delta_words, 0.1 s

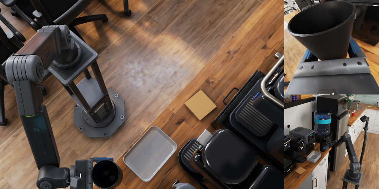R -102 843 35, 98 18 6, 6 0 -100, 79. Camera 966, 0 94 34, 100 0 0

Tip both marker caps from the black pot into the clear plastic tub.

R up 1 near 1 tipaway 0 close 10
